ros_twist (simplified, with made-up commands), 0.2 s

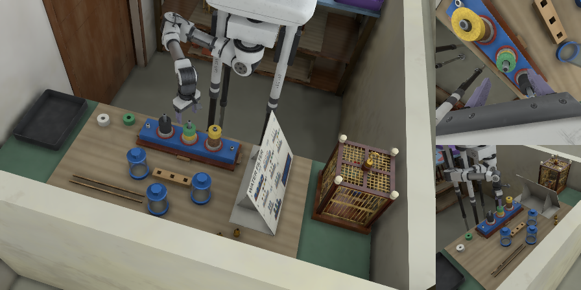R 514 -175 223, 0 1 -100, 89 -45 0, 78. Base. Camera 1520 170 1446, -59 -12 -80, -28 96 7

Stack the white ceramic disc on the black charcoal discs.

twist: {linear: {x: 0.000, y: -0.244, z: -0.015}, angular: {x: 0.02, y: -0.01, z: -0.22}}
gripper: {position: 0.078}
cmd_vel: {linear: {x: 0.000, y: 0.000}, angular: {z: 0.00}}
